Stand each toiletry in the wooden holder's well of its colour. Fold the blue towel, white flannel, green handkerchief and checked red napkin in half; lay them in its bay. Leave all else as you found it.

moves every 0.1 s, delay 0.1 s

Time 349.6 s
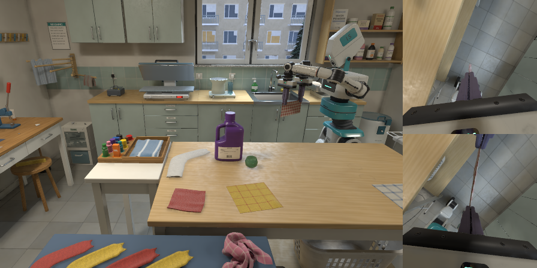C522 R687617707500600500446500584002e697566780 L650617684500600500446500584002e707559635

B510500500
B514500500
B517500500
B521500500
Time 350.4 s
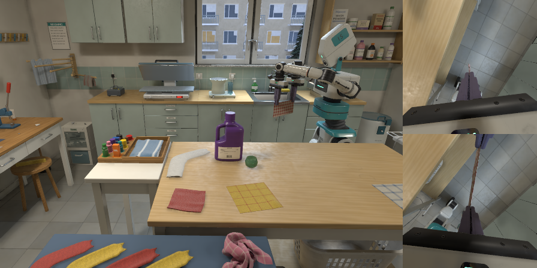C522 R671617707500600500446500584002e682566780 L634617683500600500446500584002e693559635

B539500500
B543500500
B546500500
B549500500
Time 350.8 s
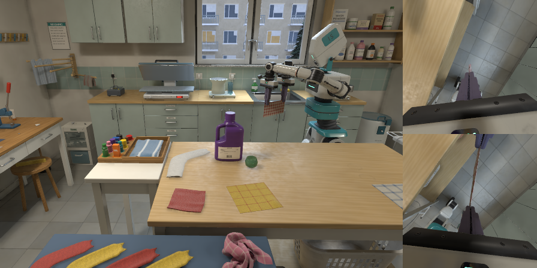C522 R652617707500600500446500584002e664566779 L615617683500600500446500584002e675559635

B552500500
B554500500
B557500500
B560500500
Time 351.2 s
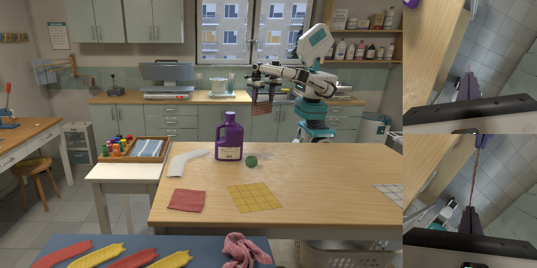C522 R629617706500600500446500584002e641566779 L592617683500600500446500584002e652559635

B562500500
B564500500
B566500500
B567500500
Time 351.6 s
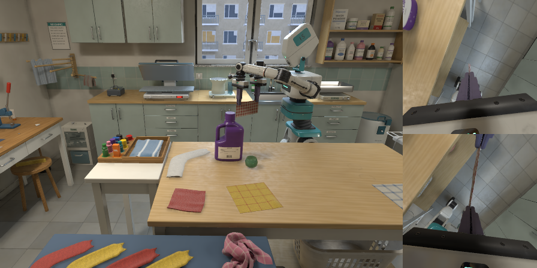C522 R601617706500600500446500584002e614566779 L564617682500600500446500584002e624559635

B569500500
B570500500
B571500500
B572500500
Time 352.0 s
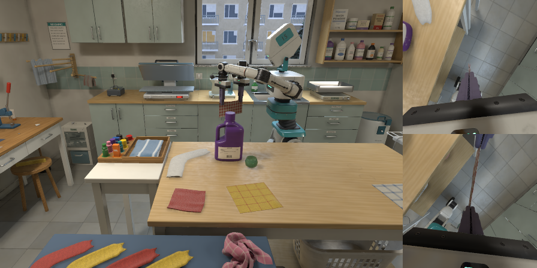C522 R569617706500600500446500584002e583566779 L533617682500600500446500584002e594559634

B574500500
B574500500
B574500500
B574500500
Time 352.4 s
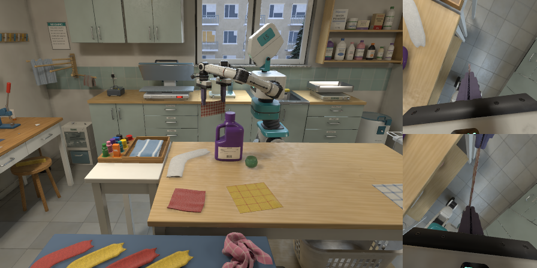C522 R536617706500600500446500584002e550566779 L499617682500600500446500584002e561559634

B574500500
B573500500
B572500500
B572500500
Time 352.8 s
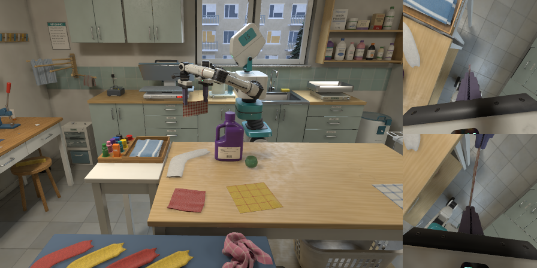C522 R503617705500600500446500584002e517566778 L466617682500600500446500584002e528559634

B571500500
B570500500
B568500500
B567500500
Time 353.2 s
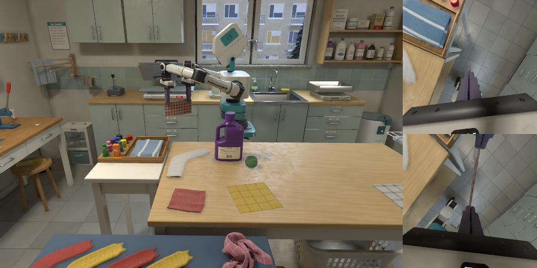C522 R472617705500600500446500584002e485566778 L435617681500600500446500584002e496559634

B565500500
B563500500
B561500500
B558500500
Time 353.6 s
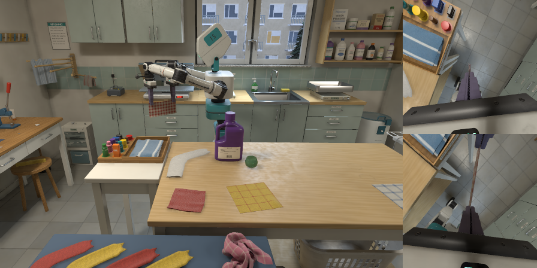C522 R443617705500600500446500584002e456566778 L406617681500600500446500584002e466559633

B556500500
B553500500
B550500500
B547500500
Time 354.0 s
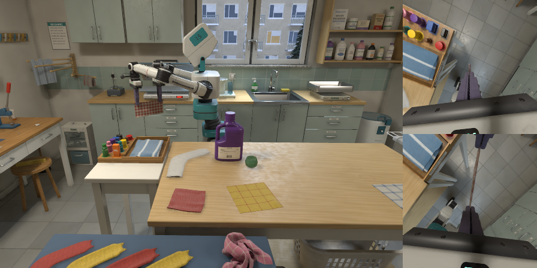C522 R418617705500600500446500584002e430566778 L381617681500600500446500584002e441559633

B545500500
B541500500
B538500500
B534500500
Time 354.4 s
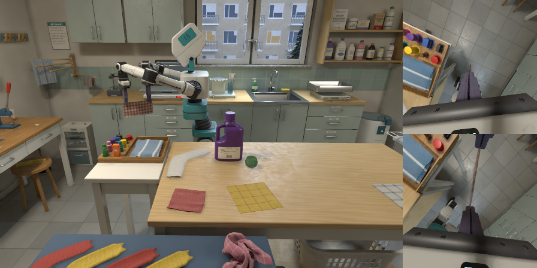C522 R399617705500600500446500584002e410566778 L362617681500600500446500584002e421559633

B531500500
B527500500
B523500500
B519500500
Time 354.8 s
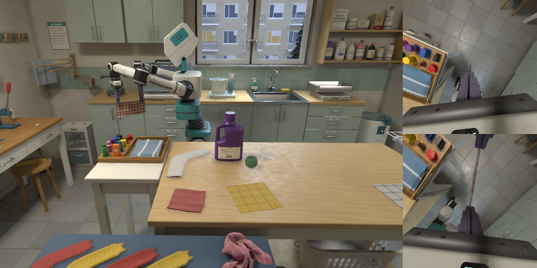C522 R385617705500600500446500584002e396566777 L348617681500600500446500584002e407559633

B516500500
B512500500
B508500500
hold
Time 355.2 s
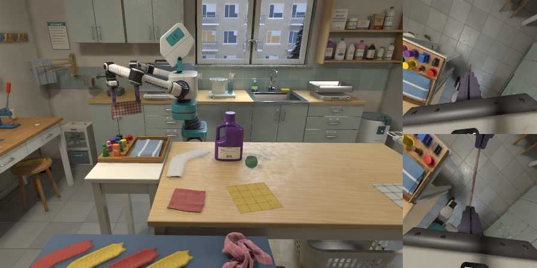C522 R379617705500600500446500584002e389566777 L342617681500600500446500584002e400559633

hold
hold
hold
hold
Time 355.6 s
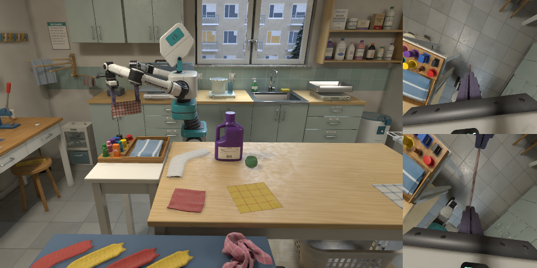C522 R379617705500600500446500584002e388566777 L342617681500600500446500584002e399559633

hold
hold
hold
B501500500
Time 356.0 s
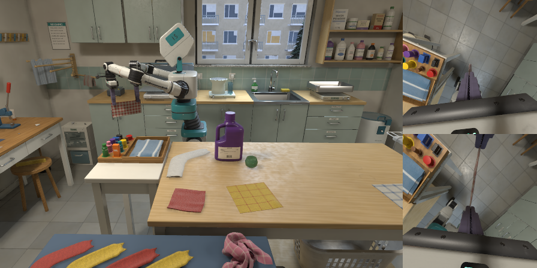C522 R379617705500600500446500584002e388566777 L342617681500600500446500584002e399559633

B508500500
B521500500
B532500500
B534500500
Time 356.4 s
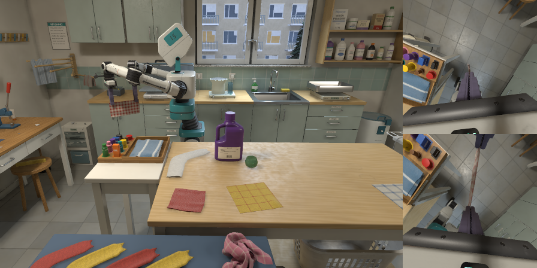C522 R373617704500600500446500584002e384566777 L336617681499600500446500584002e395559633

B524500500
B509500501
B500500507
B500500517
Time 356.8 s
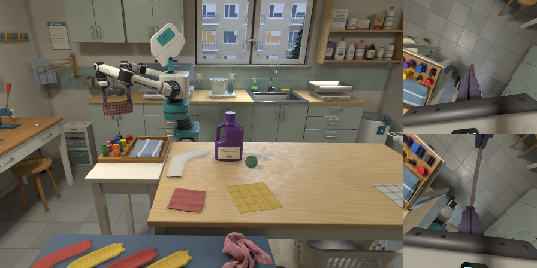C522 R364617704501600500446500584002e373566777 L327618680500600500446501584002e384559633

B503500528
R498501499 L498502498 B505500537
B506500545
L502499499 B508501553
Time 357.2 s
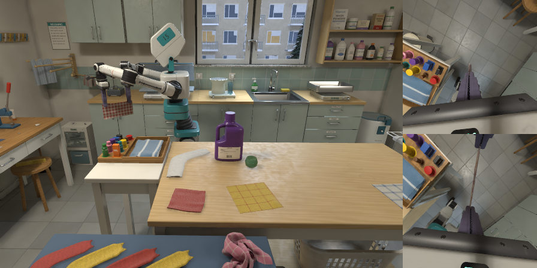C522 R365617695500600500438500579002e369566770 L331618668500600500438500579002e391559627

B509501560
B510500566
R500500499 B510500570
B510501574
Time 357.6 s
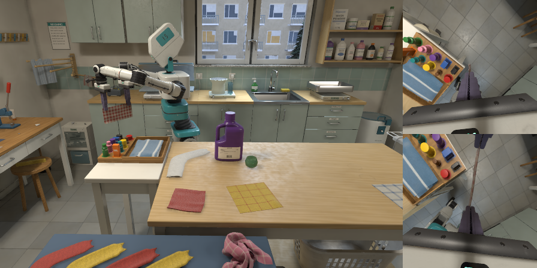C522 R369617677500600500424500565002e359566752 L341617643500600500424500566002e407559615

B511501577
B511501578
B511501578
B511501576
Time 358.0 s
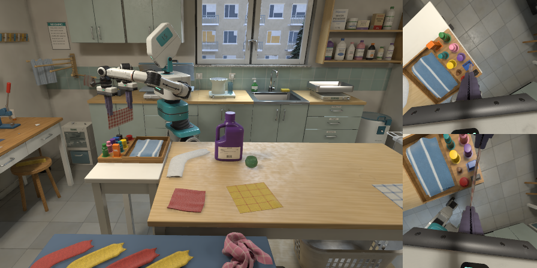C522 R379617655500600500411500545002e351566726 L359617616500600500411500546002e430559605

R501500500 B510500573
B510500569
B509501564
L500500500 B508501558
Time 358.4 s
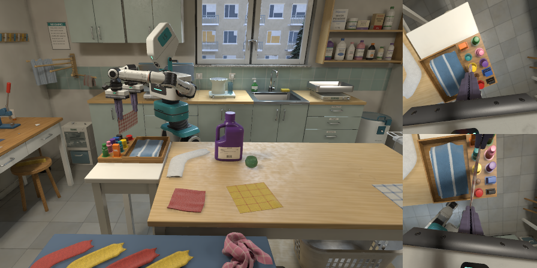C522 R392617638500600500403500524002e349566701 L382617596500600500403500525002e454559600

R500500500 B507500551
B506500543
B505500534
R499500500 L499500500 B504500524
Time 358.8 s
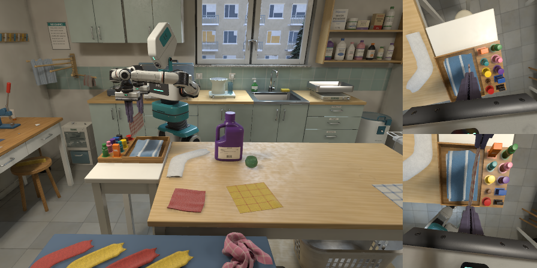C522 R403617629500600500400500510002e351566683 L399617585500600500400500510002e471559600

B502500515
R498500501 L498500501
hold
hold
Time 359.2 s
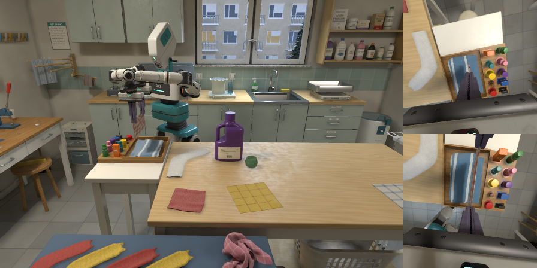C522 R406617627500600500400500506002e352566677 L403617583500600500400500506002e476559601

hold
hold
hold
hold
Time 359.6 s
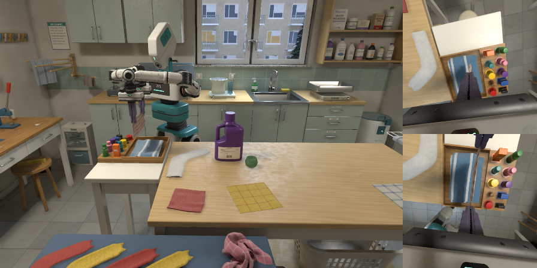C522 R405617627500600500400500506002e352566677 L403617583500600500400500506002e475559601

hold
hold
hold
hold
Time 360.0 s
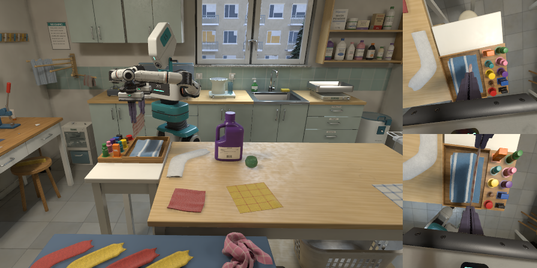C522 R405617627500600500400500506002e352566677 L403617583500600500400500506002e475559601

hold
hold
hold
hold
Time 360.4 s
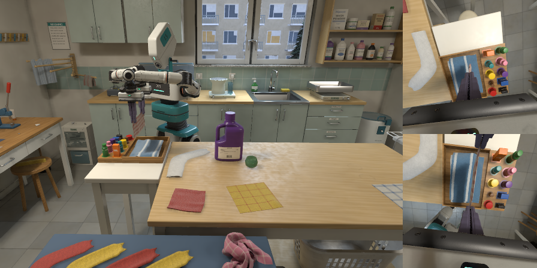C522 R405617627500600500400500506002e352566677 L403617583500600500400500506002e475559601

hold
R503502500500500499500 L503502500500500499500
R506505499500499498500 L507505499500499498500
R511508499500499496500 L513509499500499496500
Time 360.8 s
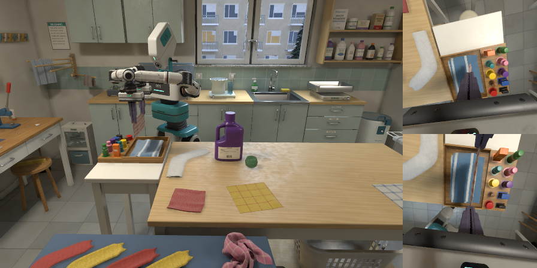C522 R406618627501600500400501506002e352566677 L404618583501600500400501506002e476559601

R515511498500499495500 L517511498500499495500
R517513498500498494500 L518512498500498494500
R517513498499498494500 L519513498500498493500
R517513498499499493500 L519514498500499493500
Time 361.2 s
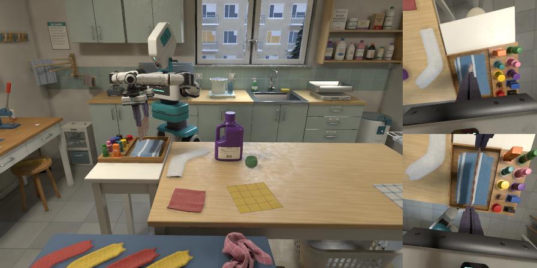C522 R413623626509600500400509503002e352570676 L411623582509600500400509504002e478560600

R516514498500499493500 L519514498500499494500
R516515498500499493500 L518515498499499493500
R516515498499499492500 L517515498499499492500
R515515498499500492500 L515515498500500491500
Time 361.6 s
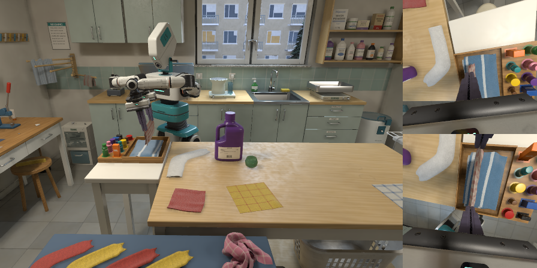C522 R420629625519598500402519502002e352576675 L420630581519598499402520502002e480562599

R514515498500500492500 L514515498500500492500
R512514498500500492500 L512513498500500493500
R510511499500500494500 L511511498500500494500
R507507499500500496500 L507508499500500496500
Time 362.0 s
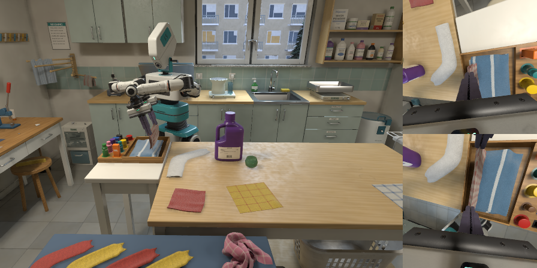C522 R426635624531595500405531502002e351584675 L426636581531595500405531502002e478565599

R504505499500500497500 L504505499499500497500
R502503499 L502503500
R500501500
L500500500
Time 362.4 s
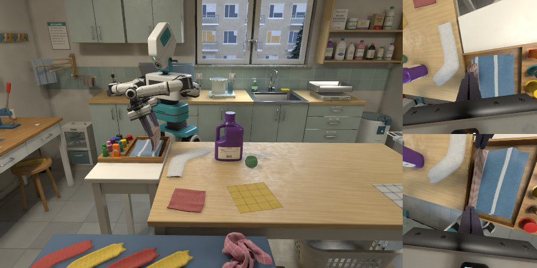C522 R428637624534594500406534502002e350587675 L427638580534594499406534502002e477566599

hold
hold
hold
R499504500 L499504500
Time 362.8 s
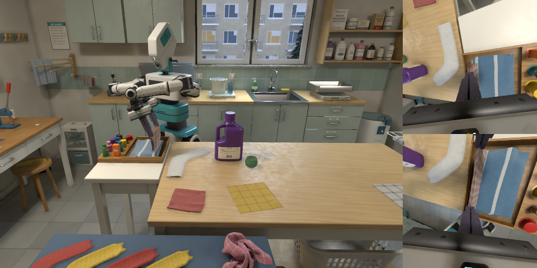C522 R428637624534594500406534502002e350587675 L427638580534594499406534502002e477566599

R499508500 L499508500
R498510500 L497510500
R496510500 L495510500
R494510500 L494510500
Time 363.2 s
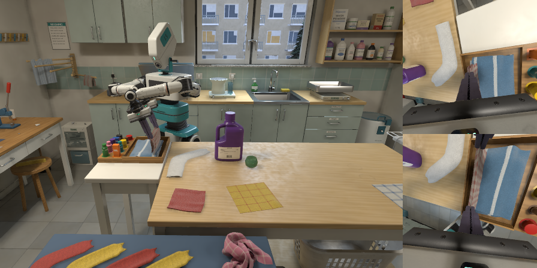C522 R427641624534594500406534502002e350588675 L426641580534594499406534502002e476567598

R492510500 L493510500
R491510500 L491510500
R491509500 L490509500
R490509501 L490508500
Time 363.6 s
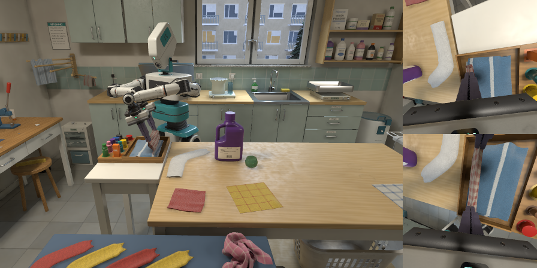C522 R423645624534594500406534502002e347591676 L423646580534594499406534502002e472569598

R490509501 L490508500
R490508500 L490509500
R491508500 L490509500
R490509500 L490508500
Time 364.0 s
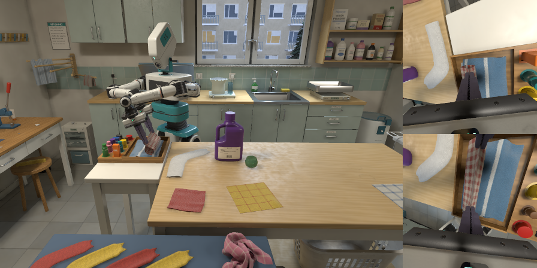C522 R419649624534594500406534502002e345593678 L418650580535594499406535502002e467572599

R490509500 L490508500
R490509500 L490509500
R490508500 L490509500
R490508500 L490508500
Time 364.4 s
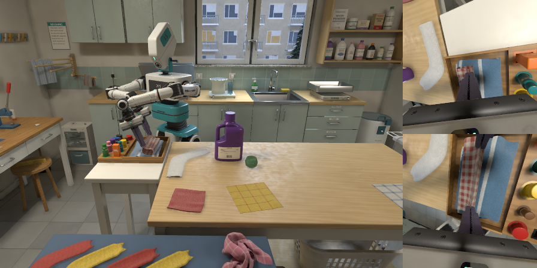C522 R415653624534594500406534502002e342595680 L414653580534594499406534502002e462574600

R490509500 L490509501
R490509500 L490509500
R490508500 L490508500
R490508500 L490508500
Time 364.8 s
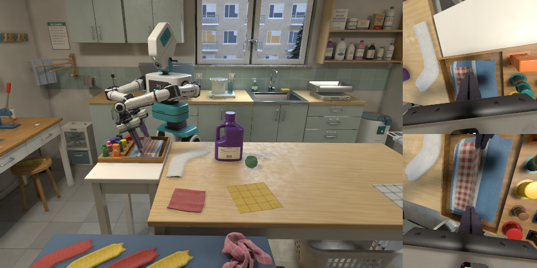C522 R410657624534594500406534502002e340597682 L409657580534594499406534502002e457577601

R490509500 L490509500
R490509500 L490508500
R490508500 L491508501
R492506500 L492507500
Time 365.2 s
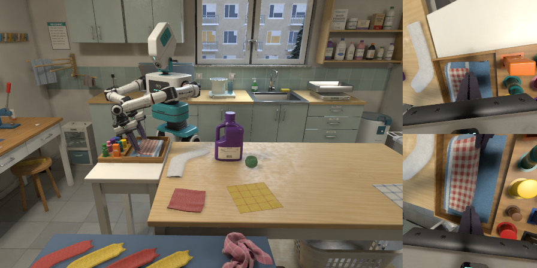C522 R406661624534594500406534502002e338599684 L405661581534594499406534502002e452580603

R495504500 L494505500
R497502500
hold
R500500500
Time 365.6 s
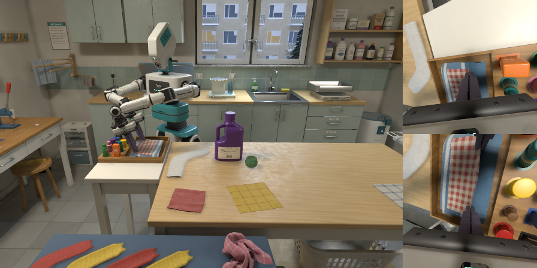C522 R403662624534594500406534502002e337600686 L403663581534594499406534502002e449582604

hold
R500500500500500500511 L500500500501500500511
hold
R500499500 L500499500
hold
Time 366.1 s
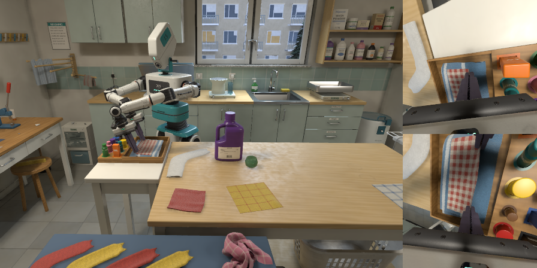C522 R403662624534594500406534502002e337600686 L403663581534594499406534502002e449582604

R500499500 L499499500
hold
L500500500
hold
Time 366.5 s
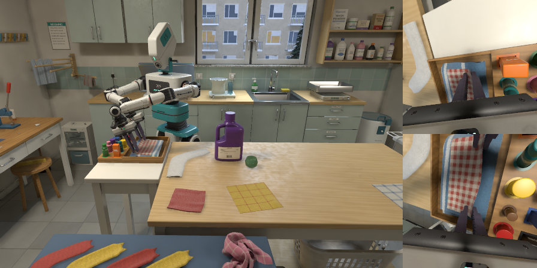C522 R403662624534594500406534502013e337600686 L403662581534594499406534502013e449582604

hold
R497499500500500502500 L498499500500500502500
R495498500500500504500 L495499500500500504500
R493498500500500505500 L493498500500500505500
R492497500500500506500 L492496500500500506500
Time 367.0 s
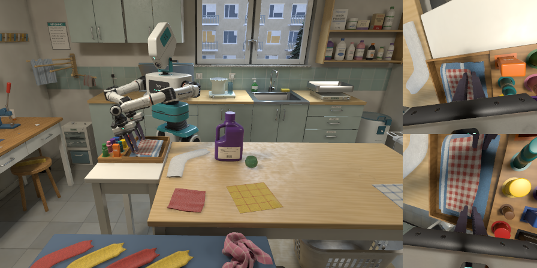C522 R402661624530595500405530502013e337599685 L401662581531595499405531502013e450582604

R492493500500500507500 L492493500500500507500
R493489501500500508500 L493489500500500508500
R495486501500499508500 L495485500500500508500
R497484500501500507500 L497484500500500507500
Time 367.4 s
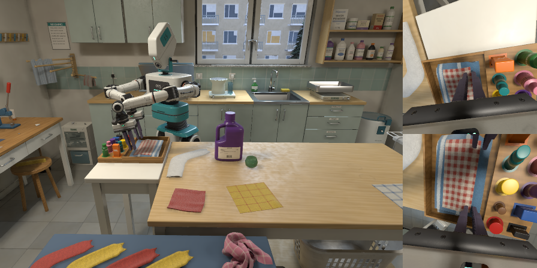C522 R398658624520598499402520502013e338594684 L398658581520598499402520502013e455579602

R499483500501500506500 L499483500501500506500
R501482500500500505500 L500482500501500506500
R502482500500500505500 L502482500500500505500e516488497
R502482500500500505500 L503482500500500505500e516486498
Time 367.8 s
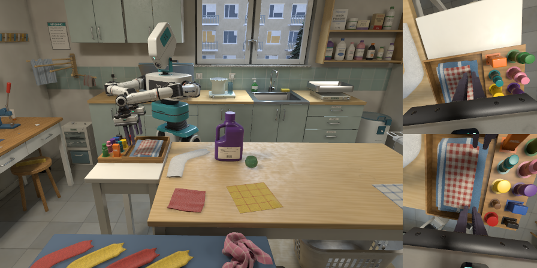C522 R398650624511599500401511502013e341588681 L398650581510599500401510502013e462575600

R503482500500500505500 L503482500500500505500e516489498
R503482500500500505500 L503483500500499504500
R503482500500500505500 L503482500501500504500
R503483500501500504505 L502482501501500504505
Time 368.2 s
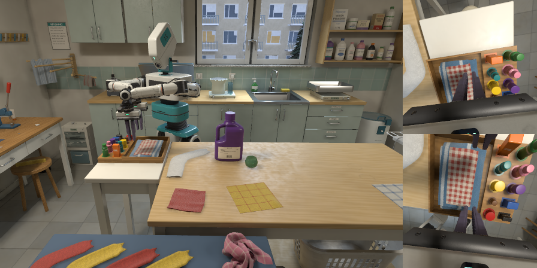C522 R400642624503600500400503502013e345581678 L399642581503600499400503502013e469570599

R503483501 L502482502500500503500
R503482502500501501521 L502483502500501501521
R504482503 L502482502
R504482502500501500517 L502482502500501499521
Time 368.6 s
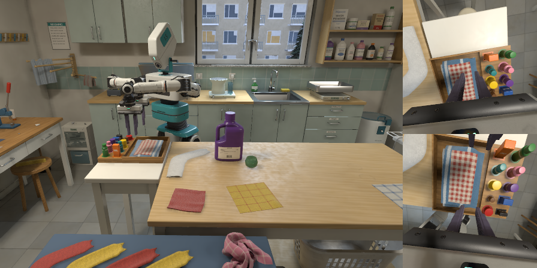C522 R401634625500600500400500503034e348576677 L400634581499600500400499503034e473567599

R504482502 L502482502
R504483503500501500516 L502483503500501500516
R503483503500502500500 L502483503500502500500
R503482502500502500516 L502482502500502500517
